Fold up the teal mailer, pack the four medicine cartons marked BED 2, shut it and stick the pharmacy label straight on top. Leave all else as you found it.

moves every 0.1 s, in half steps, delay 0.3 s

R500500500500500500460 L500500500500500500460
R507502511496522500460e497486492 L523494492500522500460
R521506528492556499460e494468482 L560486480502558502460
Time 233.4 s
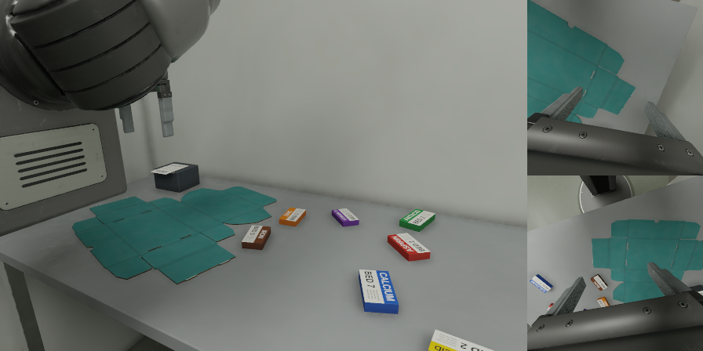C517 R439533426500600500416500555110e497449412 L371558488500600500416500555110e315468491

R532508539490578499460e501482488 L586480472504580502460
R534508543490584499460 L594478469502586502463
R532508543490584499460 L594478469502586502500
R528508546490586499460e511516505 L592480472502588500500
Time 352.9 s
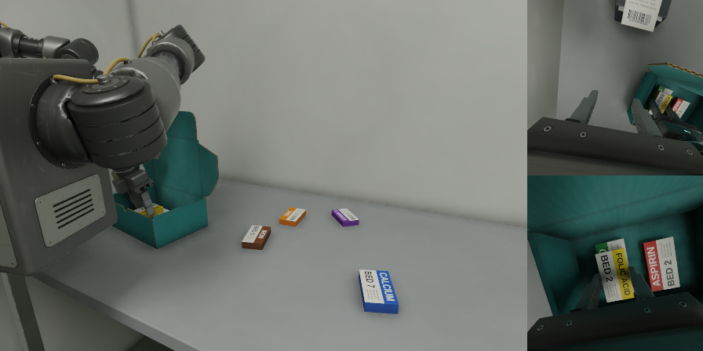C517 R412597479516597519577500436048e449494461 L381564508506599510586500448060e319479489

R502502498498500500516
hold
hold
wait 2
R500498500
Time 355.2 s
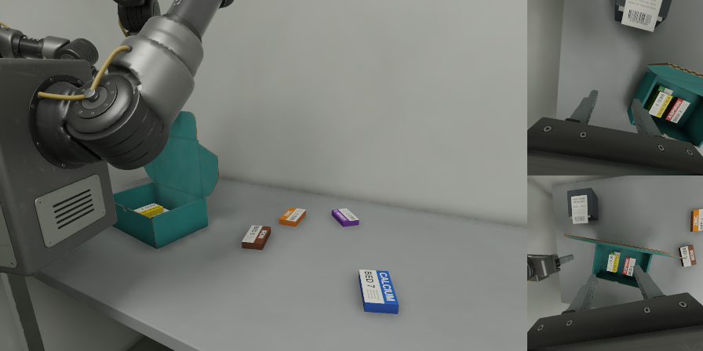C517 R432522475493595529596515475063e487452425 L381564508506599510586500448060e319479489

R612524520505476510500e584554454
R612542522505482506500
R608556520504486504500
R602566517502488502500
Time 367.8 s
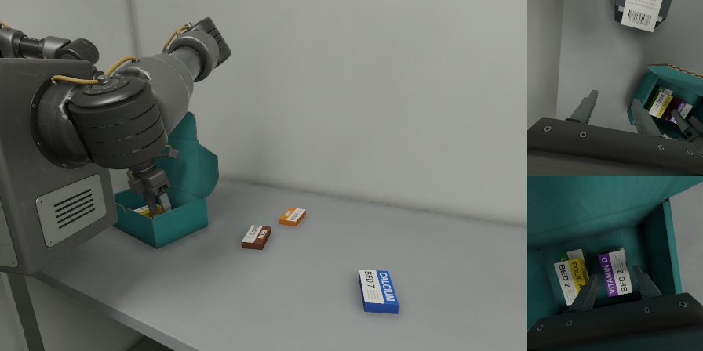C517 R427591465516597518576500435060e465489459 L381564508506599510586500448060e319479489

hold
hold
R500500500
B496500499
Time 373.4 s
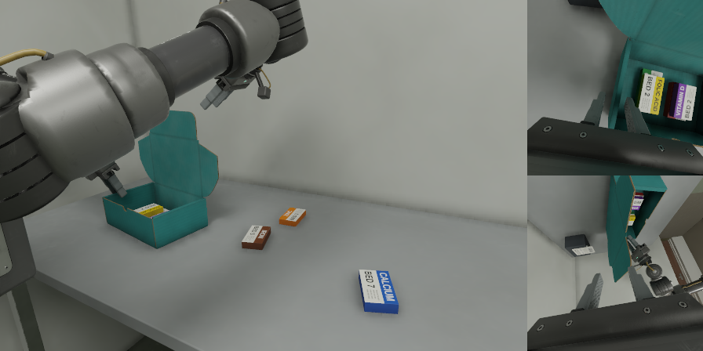C517 R462525478429565528463500407045e501487392 L392586487527591532576500436035e317498465

L500502500
hold
hold
L500500500
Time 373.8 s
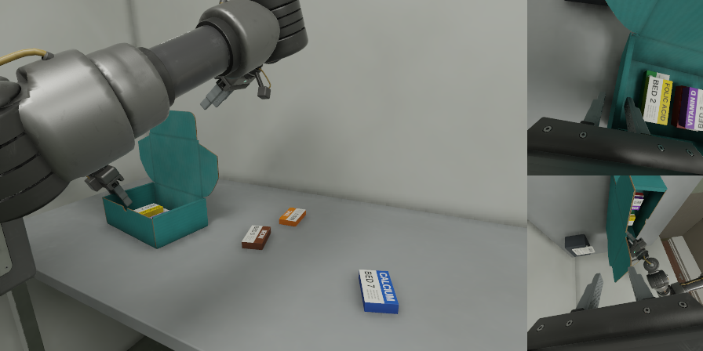C517 R462525478429565528463500407045e501487392 L394594489529589535576500435035e319503466

L500500500500500500465
hold
hold
hold
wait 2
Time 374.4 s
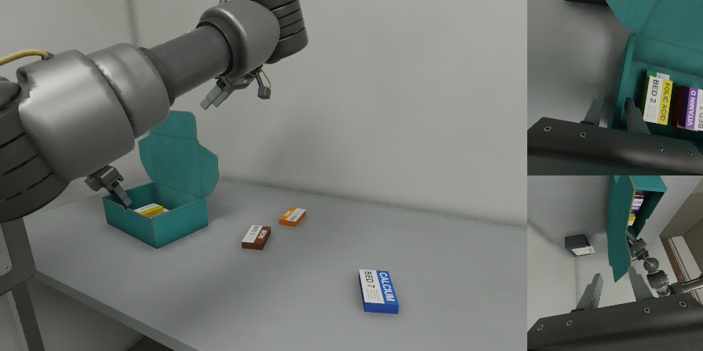C517 R463525478429565528463500407045e501487392 L394594489529589535576500435032e319503466

L500500498500498500500
L499498490500488500500
L498496480500478500500
L498496474500472500500
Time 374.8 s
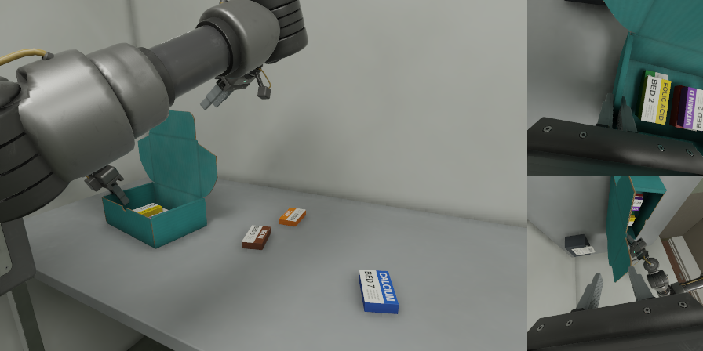C517 R462525478429565528463500407045e501487392 L394594489529589535576500435009e318503466

L499498470500470500500
L497500470500472500500
L496502474500476500500
L497502486500484500500
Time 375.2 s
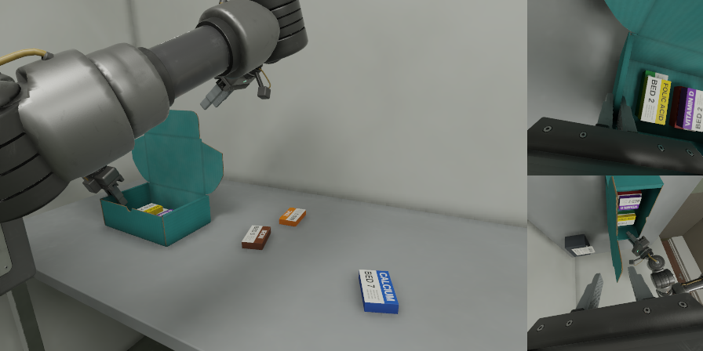C517 R462525478429565528463500407045e501487392 L393593485523589539586500449009e323503466

hold
hold
R470526519498500502500
R443550535496500502500
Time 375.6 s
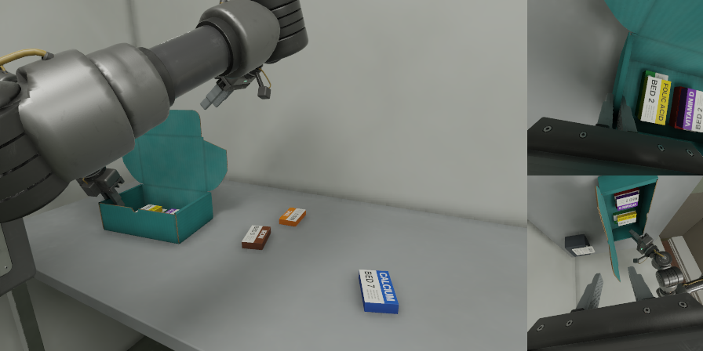C517 R463525478429565528463500407045e501487392 L393593480517589542593500462009e329502465

R437558536 L500500500
R446548527
R451542518
R455538514
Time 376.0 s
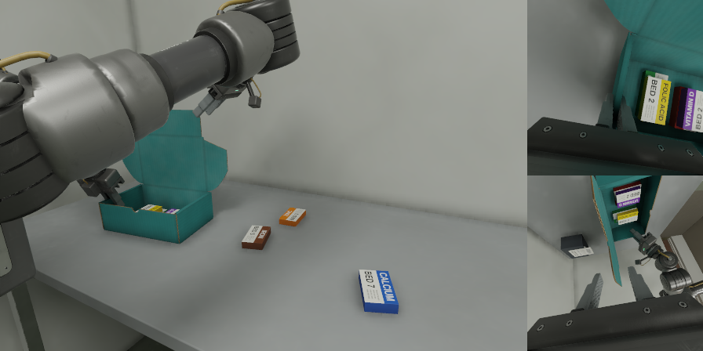C517 R455532482428564527463498407045e499491396 L393594480517589542593500463009e330502465

R473522511
R490508505
hold
hold
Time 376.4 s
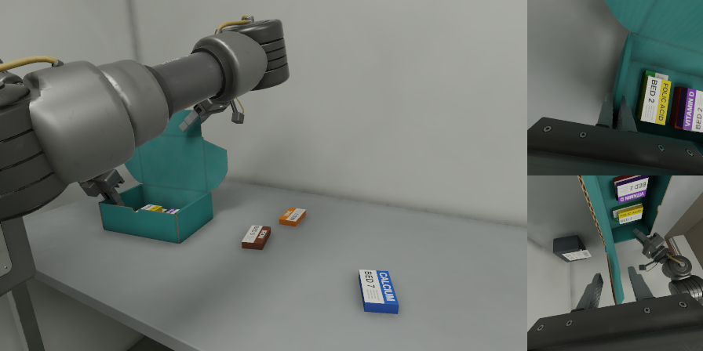C517 R445541486428564527463498407045e496498401 L393593480517589542593500463009e330502465

hold
hold
hold
R502498498
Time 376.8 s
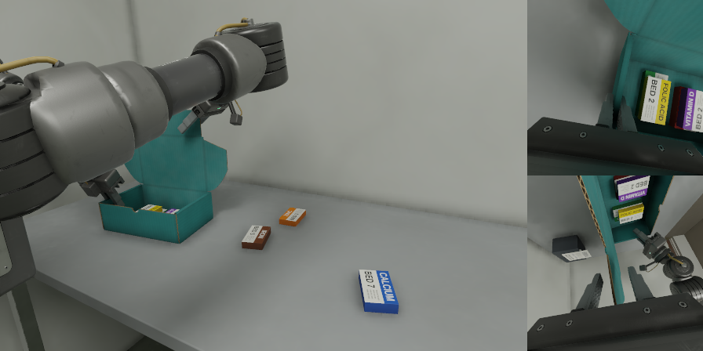C517 R444541487428564527463498407045e495499402 L393594480517589542593500462009e330502465

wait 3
R500500500500500500460
R500500500500500500460
R500500498500500500460
R498500498500500500466
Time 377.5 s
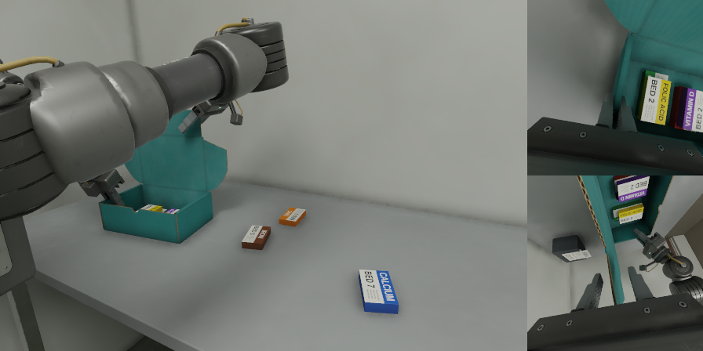C517 R445541486428564527463498407045e496499401 L393594480517589542593500462009e330502465

hold
hold
R500500496510500495500
R497502490531500487500e553516459
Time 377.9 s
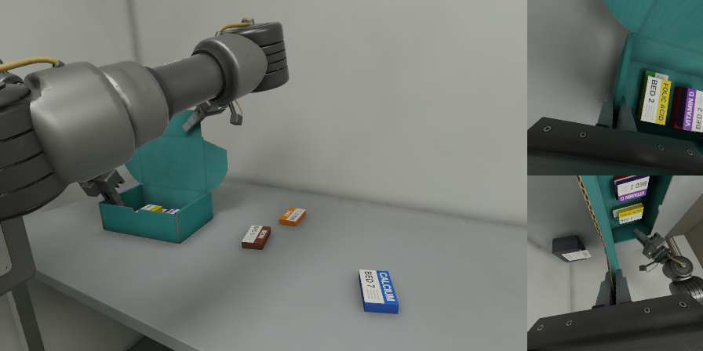C517 R445541486428564527463498407003e496499401 L393594480517589542593500463009e329502465

R497504486547500482500e569522442
R497504484552500479500
R497506488552498479500
R497506492554498477500
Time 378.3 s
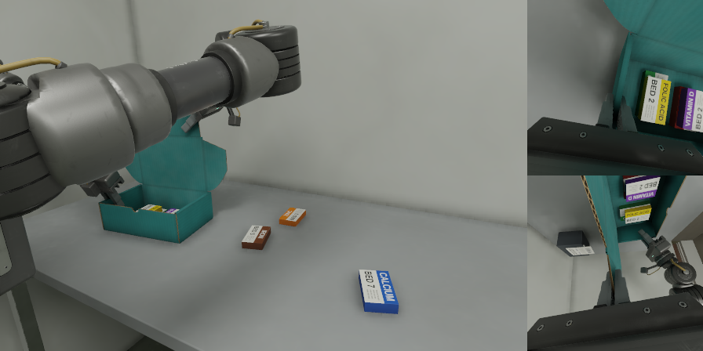C517 R444541485432564537463514408002e501501397 L393594480517589542593500463009e329502465

R497508492554500477500
R497508492554500479500
R499510494552500479500
R498510496552498477500e523544470
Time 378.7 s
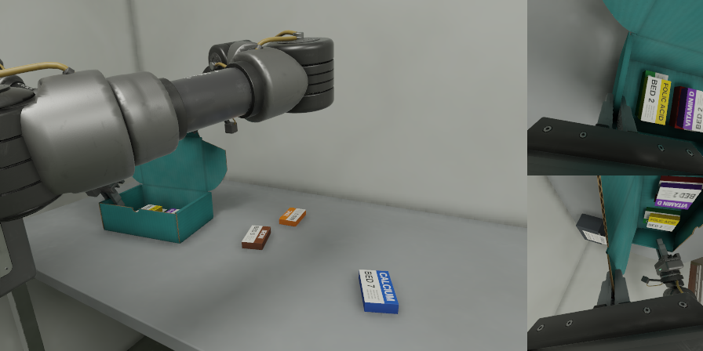C517 R443541483442555560468553421002e512506387 L393593480517589542593500463009e330502465

R498512496552498477500e520550476
R498512496554500477500e516562476
R500512498552500479500e508570481
R500512500552500479500e503574486
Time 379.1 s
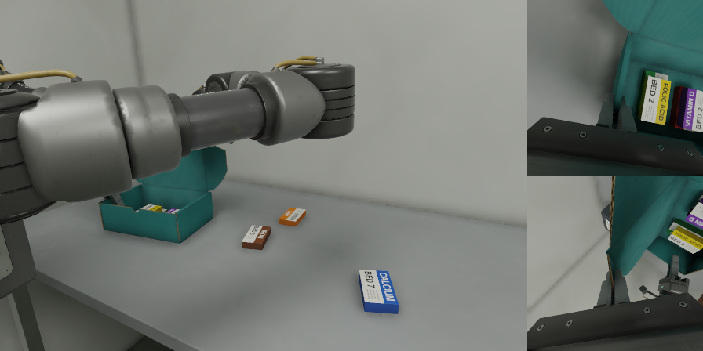C517 R442543481449536578479583448002e518515380 L393594480517589542593500463009e330502465

R500512502550500479500e497576488
R500514500552500477500e489574495
R500512502550500479500
R502512502548500480500
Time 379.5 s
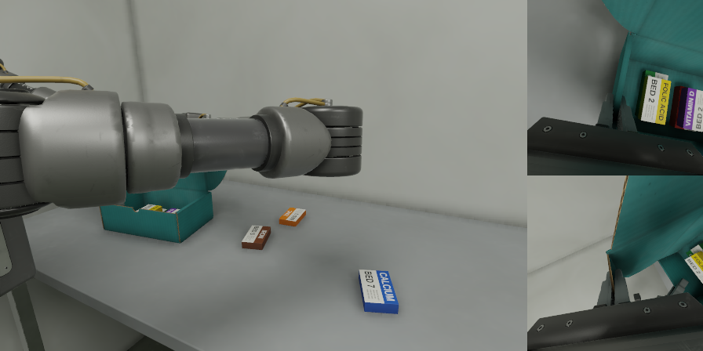C517 R442545480452511587494599485002e520529375 L393594480517589542593500463009e330502465

R502512502548500480500
R502512504547502482500
R500508502519502492500
R500498500477502508500
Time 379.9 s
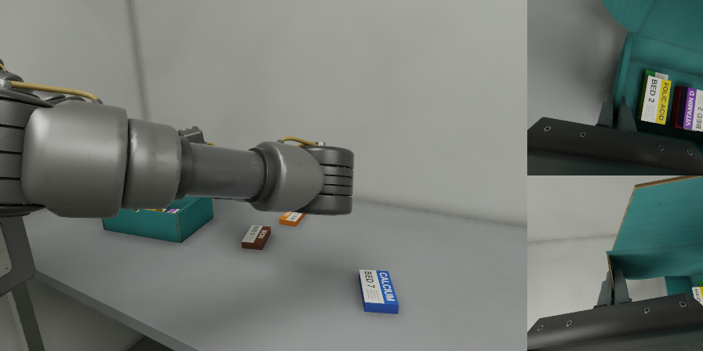C517 R442547480452485586508597522002e518544375 L393593480517589542593500463009e330502465

R500492500448502521500e524440496
R498490500438500524500e524416502
R498490500438498524500
R500490500438498524500
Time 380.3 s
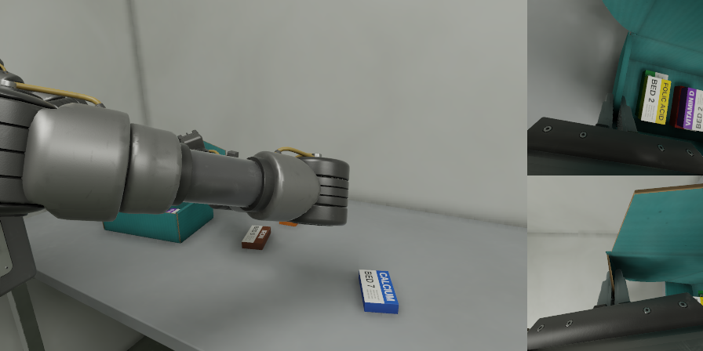C517 R442547480453484587509597522002e516548375 L393594480517589542593500463009e330502465

R500494500451500518500
R500498500475500510500
hold
hold
